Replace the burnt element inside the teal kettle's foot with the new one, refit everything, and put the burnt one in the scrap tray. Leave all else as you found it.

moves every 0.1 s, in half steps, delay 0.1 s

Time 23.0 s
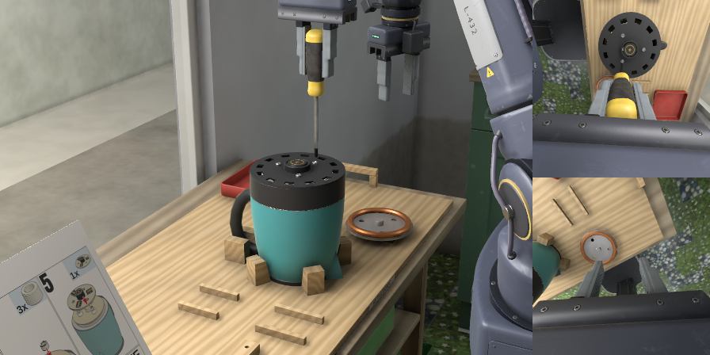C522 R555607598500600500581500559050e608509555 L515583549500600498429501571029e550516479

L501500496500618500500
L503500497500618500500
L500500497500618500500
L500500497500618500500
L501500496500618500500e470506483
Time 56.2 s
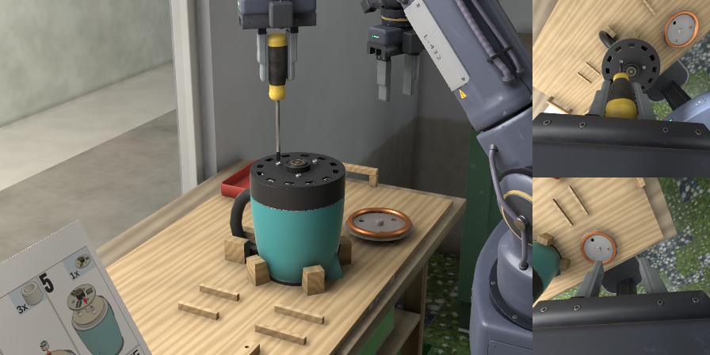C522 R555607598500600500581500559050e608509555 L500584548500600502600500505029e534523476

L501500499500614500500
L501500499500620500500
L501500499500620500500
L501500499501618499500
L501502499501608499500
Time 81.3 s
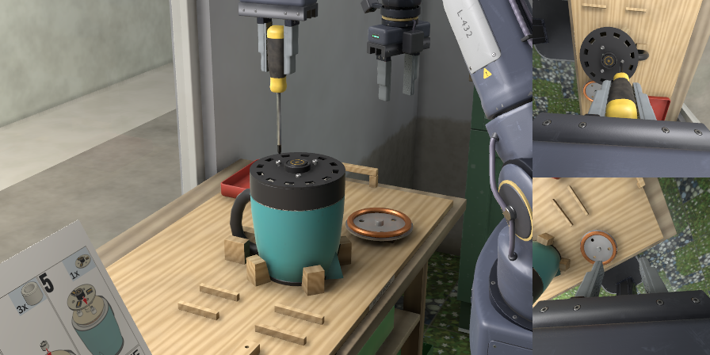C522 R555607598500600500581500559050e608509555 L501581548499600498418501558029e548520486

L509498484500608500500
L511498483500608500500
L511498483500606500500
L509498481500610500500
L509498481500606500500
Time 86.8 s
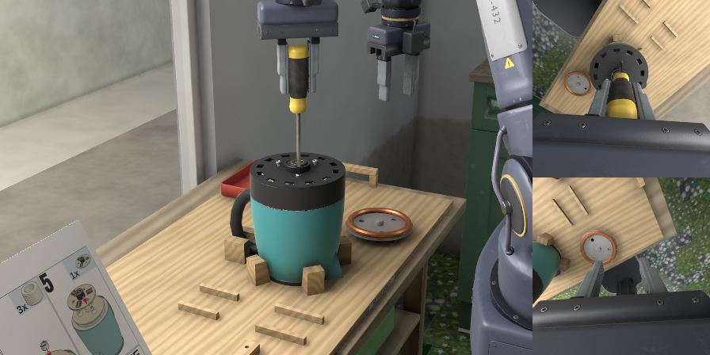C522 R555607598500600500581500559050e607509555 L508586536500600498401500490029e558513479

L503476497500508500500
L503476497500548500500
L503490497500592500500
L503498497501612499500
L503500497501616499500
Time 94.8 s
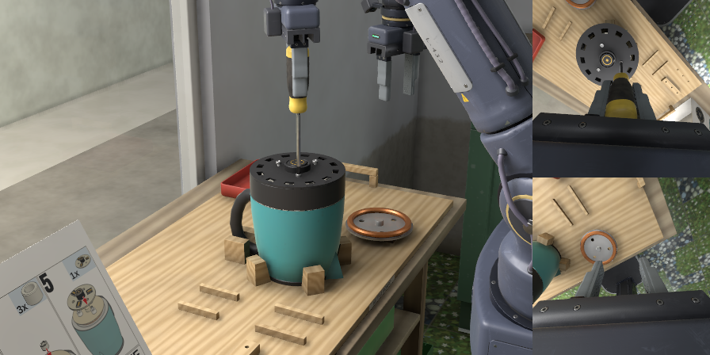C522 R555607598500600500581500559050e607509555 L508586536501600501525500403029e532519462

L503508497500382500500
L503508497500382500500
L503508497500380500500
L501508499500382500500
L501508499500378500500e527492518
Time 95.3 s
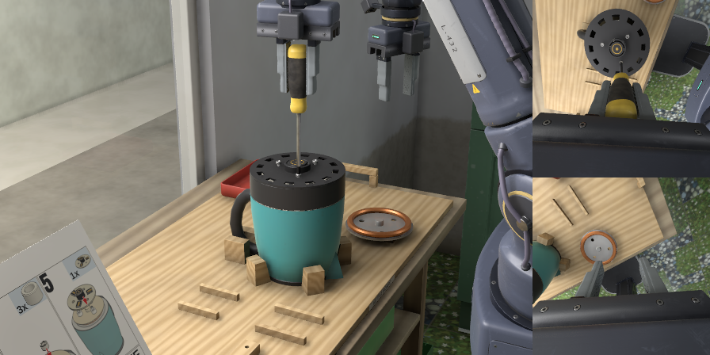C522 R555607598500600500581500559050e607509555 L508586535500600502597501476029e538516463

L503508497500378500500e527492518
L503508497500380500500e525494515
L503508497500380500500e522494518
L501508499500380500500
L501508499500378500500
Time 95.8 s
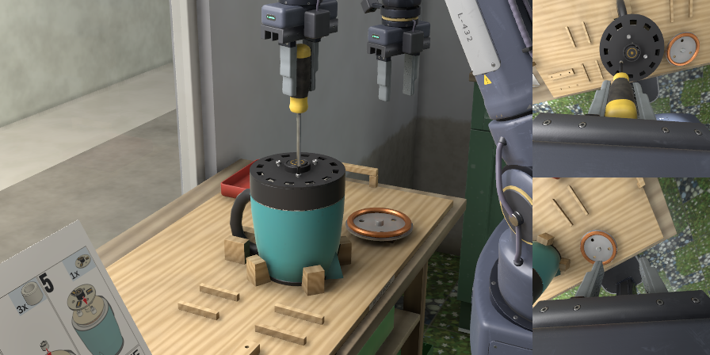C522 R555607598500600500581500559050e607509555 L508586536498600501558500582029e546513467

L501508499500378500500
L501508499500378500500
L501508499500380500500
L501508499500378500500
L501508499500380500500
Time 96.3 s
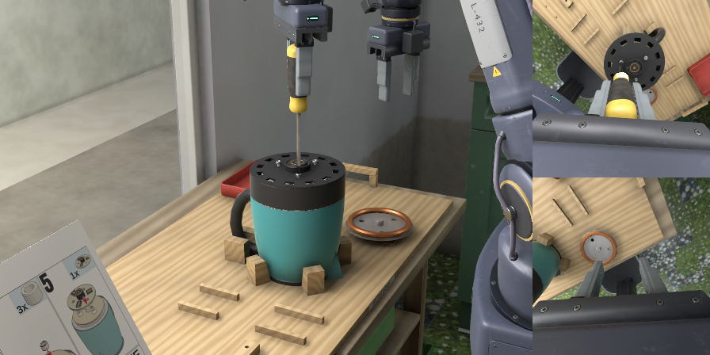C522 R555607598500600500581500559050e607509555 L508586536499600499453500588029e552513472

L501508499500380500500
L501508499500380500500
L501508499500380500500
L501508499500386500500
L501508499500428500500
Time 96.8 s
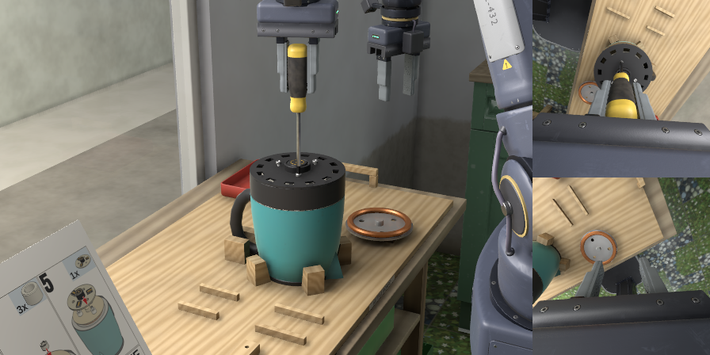C522 R555607598500600500581500559050e607509555 L508585536500600498401500511029e556513477

hold
L503508497500494500500
hold
L501504496
L501490496
L503476497501506499500
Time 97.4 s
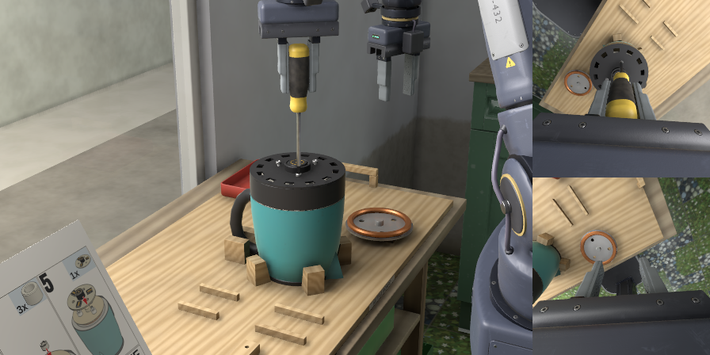C522 R555607598500600500581500559050e607509555 L508585536500600498401500490029e558513479

L503478497501548499500
L503492497500592500500
L501500496500614500500
L501500496500614500500
L503498497500614500500
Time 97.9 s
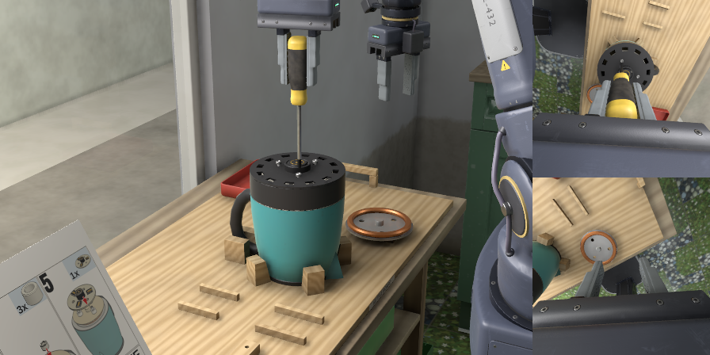C522 R555607598500600500581500559050e607509555 L508583536500600498411501545029e555513475

L503500497500616500500
L501500496501618499500
L501500496501618499500
L500500497500620500500
L501500499500618500500
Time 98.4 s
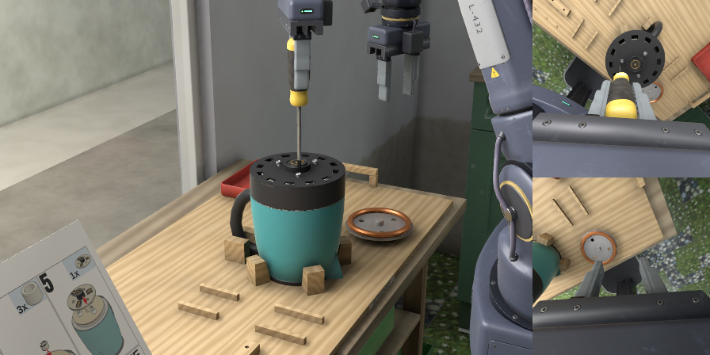C522 R555607598500600500581500559050e607509555 L508583536499600499498501600029e549513469

L501500499500618500500
L501500496500618500500
L500500497500616500500
L500500497500616500500
L500500497500616500500
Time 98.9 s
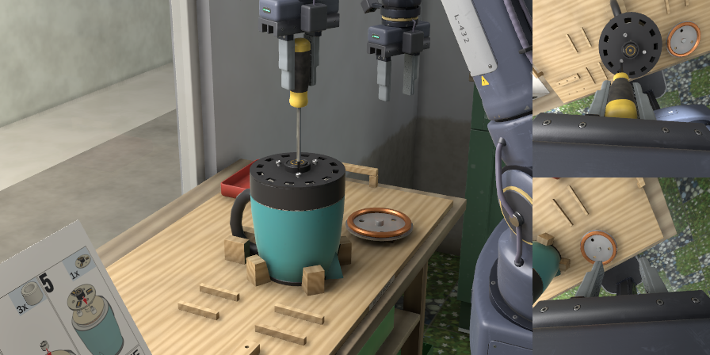C522 R555607598500600500581500559050e607509555 L508583535499600501588501547029e543514465

L500500497500620500500
L501500499500616500500e483508495
L501500499500614500500
L503500500500618500500
L500500500500616500500
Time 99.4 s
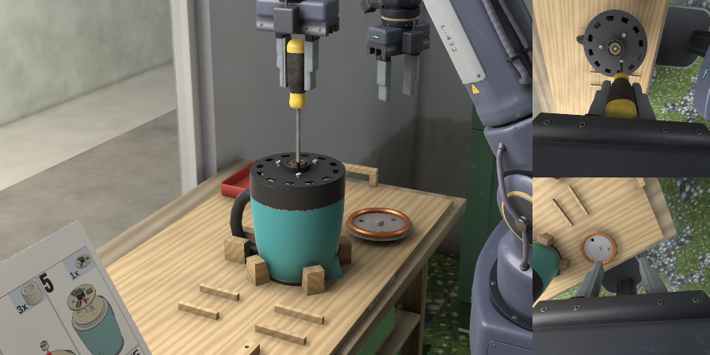C522 R555607598500600500581500559050e607509555 L508584536500600501582500443029e538516463

L500500500501616499500
L501500499501606499500
L501508499500570500500
L501516499501518501500
L503514497501456501500
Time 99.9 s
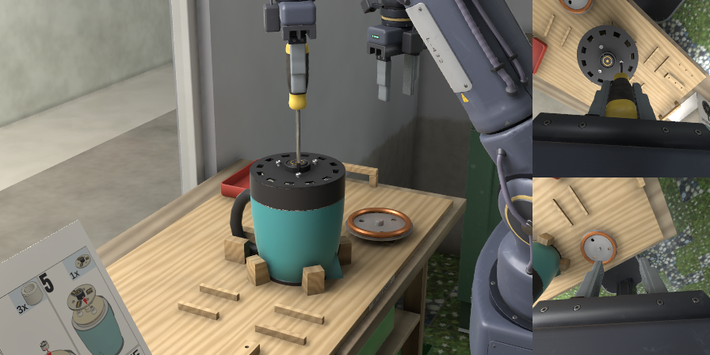C522 R554607598500600500581500559050e607509555 L508585536502600500503500400029e532519462

L501508496500408500500
L501508499500386500500
L501508499499382499500
L503508497500380500500
L503508497500382500500
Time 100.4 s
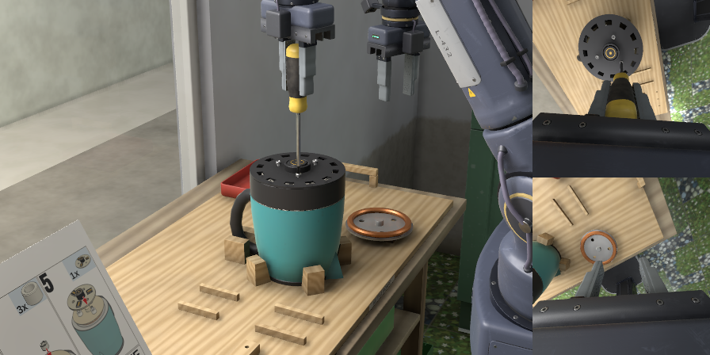C522 R555607598500600500581500559050e607509555 L508585536501600501571500429029e536517463

L503508497500380500500
L503508497499380499500
L503508497500380500500
L503508497500382500500
L503508497500382500500
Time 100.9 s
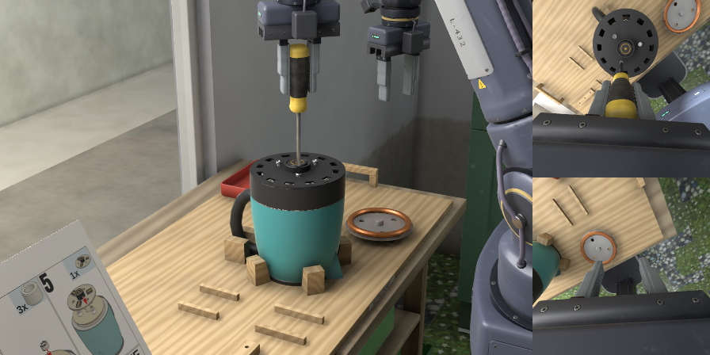C522 R555607598500600500581500559050e607509555 L508585535499600501595500531029e542514465

L503508500499378499500
L503508500499378499500
L503508500500380500500
L503508497500382500500e526496522
L501508499501380499500e528498523
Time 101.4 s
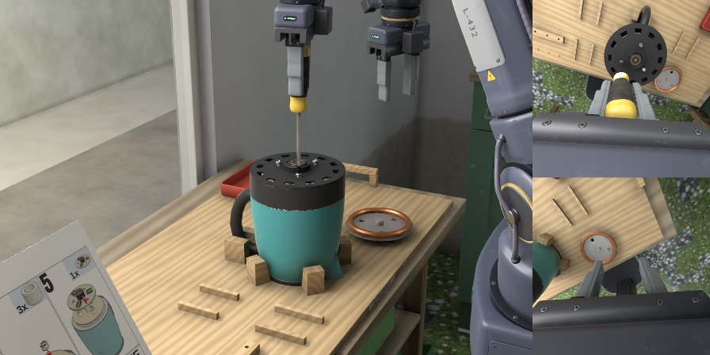C522 R555607598500600500581500559050e607509555 L508585536498600500517501599029e548513469

L501508499500380500500
L503508500500380500500
L501508499500382500500
L501508499500380500500
L501508499500378500500
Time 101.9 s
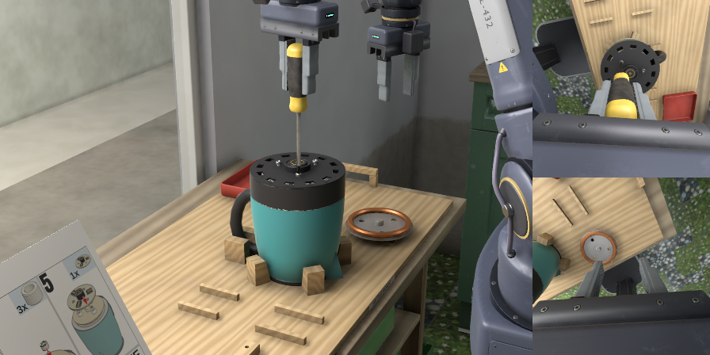C522 R555607598500600500581500559050e607509555 L508585536500600499414501551029e556513476

L501506499500388500500
L501506499500430500500
L501506499500474500500
hold
hold
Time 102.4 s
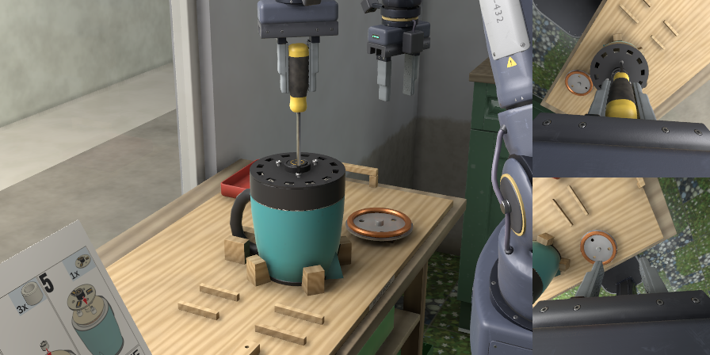C522 R555607598500600500581500559050e607509555 L508585536501600498401500490029e559513479

L503490497
L503476497500506500500
L503478497500548500500
L503492497500592500500
L503500497501610499500
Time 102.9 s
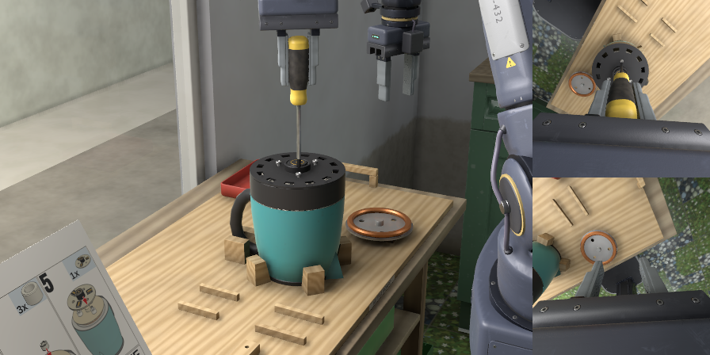C522 R555607598500600500581500559050e607509555 L508582536500600498400501505029e558513478

L503500497501614499500
L501500496500618500500
L501500496500618500500
L503500497500618500500
L503500497500618500500
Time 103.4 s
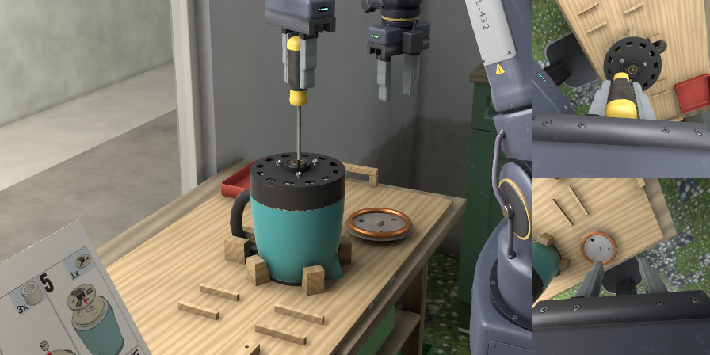C522 R555607598500600500581500559050e607509555 L508583536499600499466501594029e551513471

L501500496500618500500
L500500497501618499500
L500500497500614500500
L500500497500618500500
L501498499500616500500
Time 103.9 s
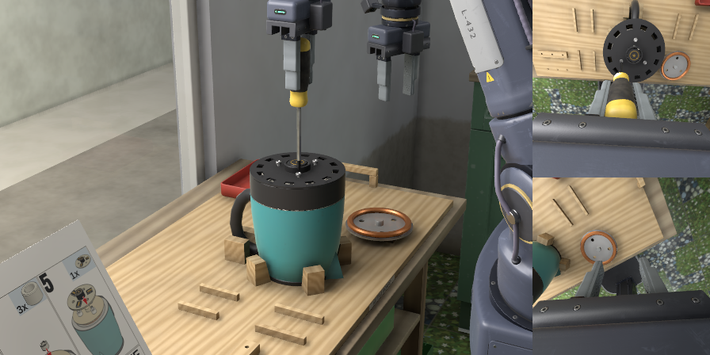C522 R555607598500600500581500559050e607509555 L508583536498600500560501580029e546513467

L500500497500618500500
L500500497500618500500
L500500497500618500500
L501500499500618500500
L501500499500616500500
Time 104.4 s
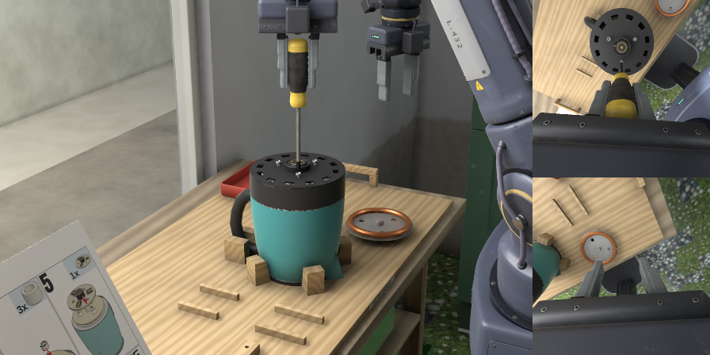C522 R555607598500600500581500559050e607509555 L508584535500600501599500483029e540515464

L501500499500618500500
L500500500500616500500
L500500500500616500500
L501502499501608499500
L501510499503570500500
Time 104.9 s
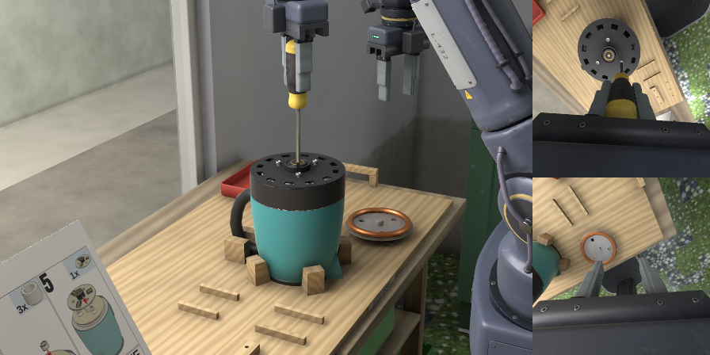C522 R554607598500600500581500559050e607509555 L508584536501600500532500405029e534518462

L501516499501518501500
L503512497499456501500e512494508
L501508499499408501500e522488509
L501508496500386500500e523490511
L501508496500382500500
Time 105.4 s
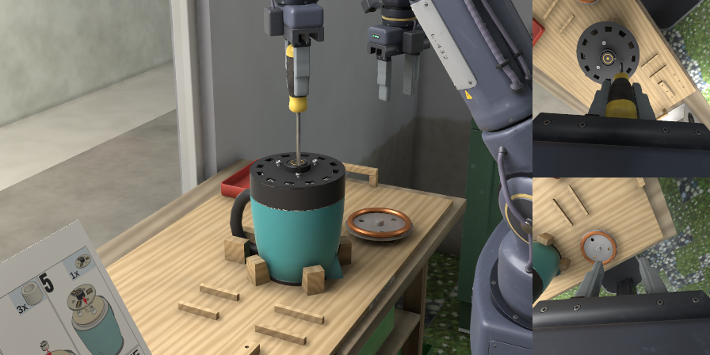C522 R555607598500600500581500559050e607509555 L508585536501600501544500410029e536517463

L503508497500380500500
L503508497500382500500
L503508497500380500500
L503508497500382500500
L503508497500378500500
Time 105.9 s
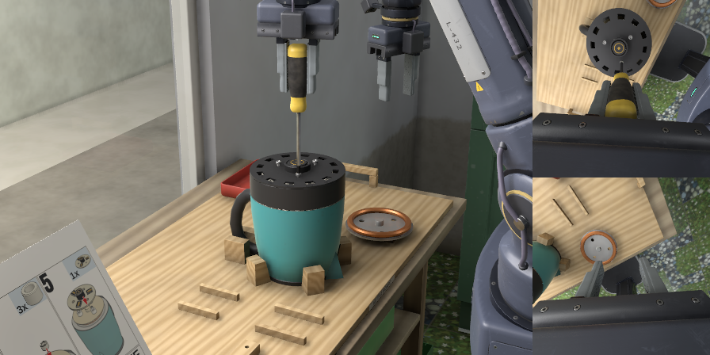C522 R555607598500600500581500559050e607509555 L508585535499600501599501486029e541515464

L503508497500378500500
L503508500499380499500
L503508500499382499500
L504508498500378500500
L503508497501382499500
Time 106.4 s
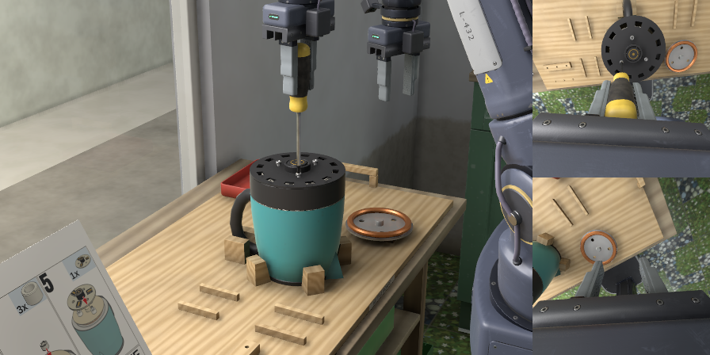C522 R555607598500600500581500559050e607509555 L508585536499600500556501583029e546514468

L501508499501380499500
L503508500500380500500
L503508500500380500500
L503508500500380500500
L501508499500380500500
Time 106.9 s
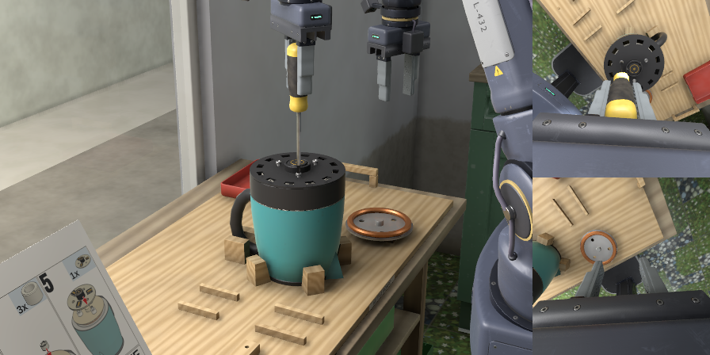C522 R555607598500600500581500559050e607509555 L508585536499600499453501588029e552513473

L501508499500380500500
L501508499500382500500e528502529
L501508499500390500500
L501508499500426500500
hold
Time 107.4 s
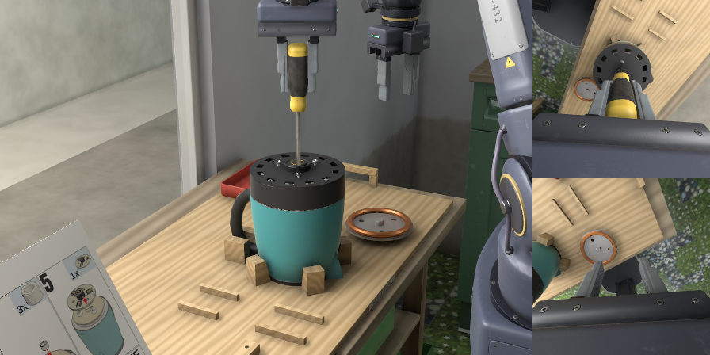C522 R555607598500600500581500559050e607509555 L508585536501600498400501501029e559513479

hold
hold
L503490497
L503476497500506500500
L503478497501546499500
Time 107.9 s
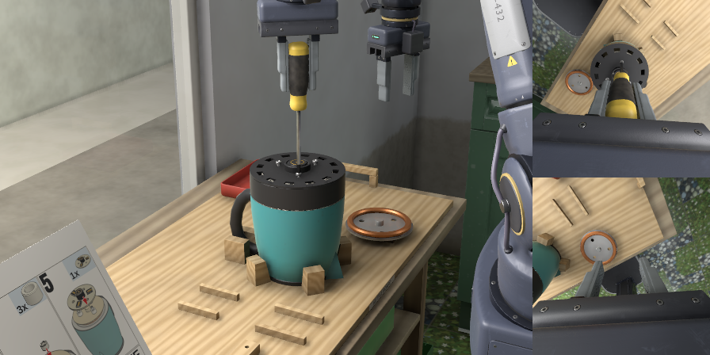C522 R554607599500600500581500559050e607509555 L508584536501600498400501490029e559513479

L503490497501590499500
L501498496501612501500
L503500497501616501500
L503500497500616500500
L501500496500616500500
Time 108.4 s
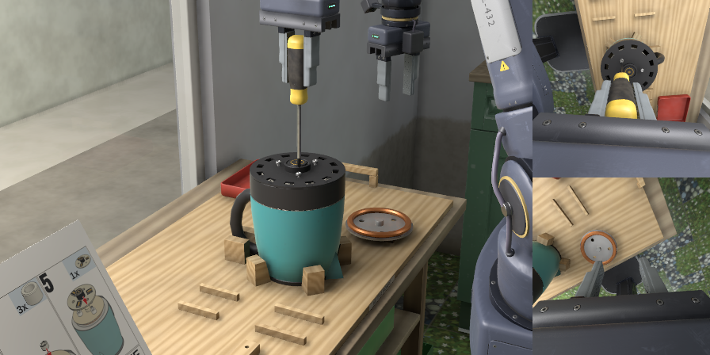C522 R555607598500600500581500559050e607509555 L508582536500600499430501571029e555512474

L501500496500616500500
L501500496500618500500
L501500496500620500500
L500500497500618500500
L500500497500618500500
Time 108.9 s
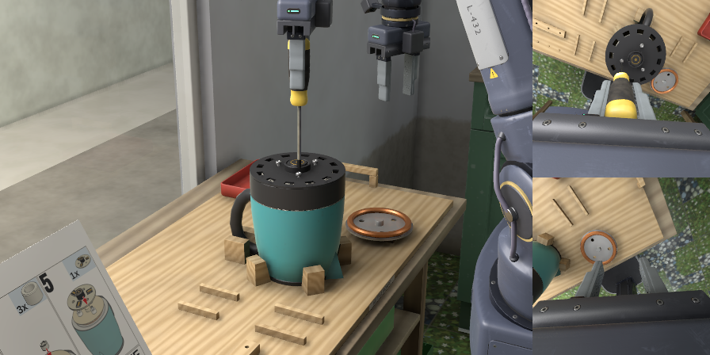C522 R555607598500600500581500559050e607509555 L508583536499600500540501592029e548513468

L500500497500618500500
L500500497500616500500
L500500497500618500500
L501500499500616500500
L501500499500616500500
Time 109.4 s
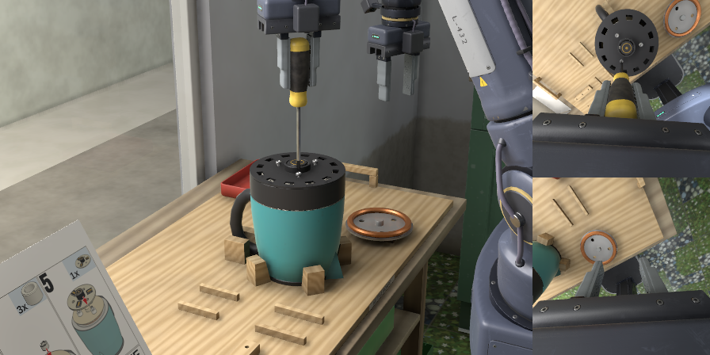C522 R555607598500600500581500559050e607509555 L508583535499600501599501517029e543514465

L500500497500618500500
L500500497500616500500
L501500499500618500500
L500500500501618501500
L501500501501616501500
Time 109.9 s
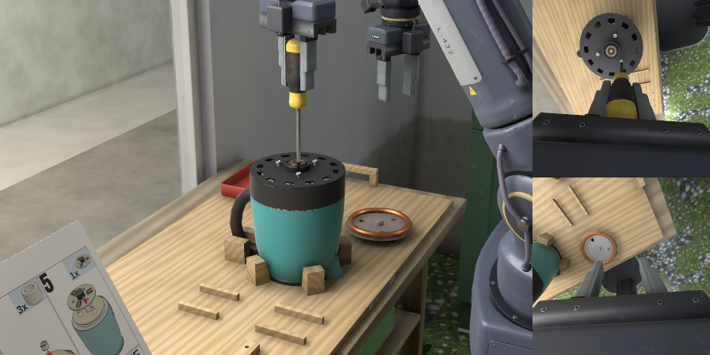C522 R555607598500600500581500559050e607509555 L508584536501600501560500420029e537516463

L503502500500610500500
L501508499500568500500
L501516499500518500500e499502504
L503512497500456500500e513496507
L501508496500408500500e519492506
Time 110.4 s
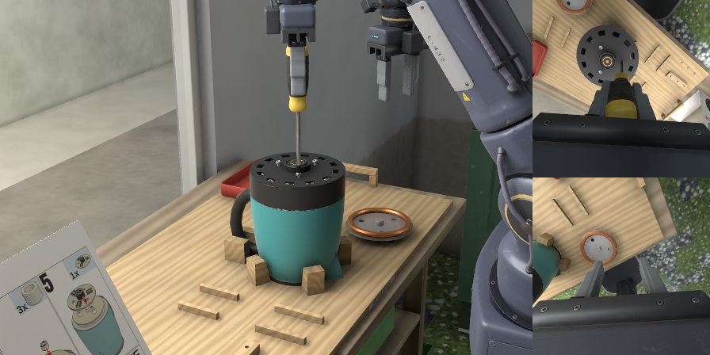C522 R555607598500600500581500559050e607509555 L508585536501600501506501400029e533518462

L501508496500384500500
L503508497500382500500
L503508497500382500500
L503508497500380500500
L503508497499380499500
